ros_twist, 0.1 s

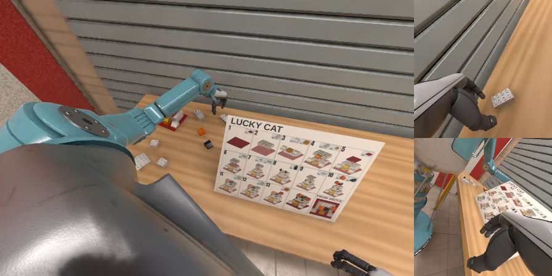R 343 -230 80, 3 17 -98, 17 97 17, 60, tips 15 10 125, 21 84 126, 4 85 125. L 575 420 78, 0 0 -100, -100 -4 0, 28, tips 15 -17 125, 15 -77 125, 6 -43 74. Base. Head 45 52. Camera 124 53 587, 43 43 -79, 71 -71 0

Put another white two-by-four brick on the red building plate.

right_twist: {linear: {x: 0.000, y: 0.000, z: 0.000}, angular: {x: 0.00, y: 0.00, z: 0.00}}
right_gripper: {position: 0.060}
right_thumb: {thumb_x: 0.000, thumb_y: 0.000, thumb_z: 0.000}
right_index: {index_x: 0.000, index_y: 0.000, index_z: 0.000}
right_middle: {middle_x: 0.000, middle_y: 0.000, middle_z: 0.000}
left_twist: {linear: {x: 0.069, y: -0.078, z: -0.040}, angular: {x: 0.03, y: 0.02, z: -0.57}}
left_gripper: {position: 0.029}
left_thumb: {thumb_x: 0.000, thumb_y: 0.000, thumb_z: 0.000}
left_index: {index_x: 0.000, index_y: 0.000, index_z: 0.000}
left_middle: {middle_x: 0.000, middle_y: 0.000, middle_z: 0.000}
cmd_vel: {linear: {x: 0.000, y: 0.000}, angular: {z: 0.00}}
head: {pan: 0.00, tilt: 0.00}
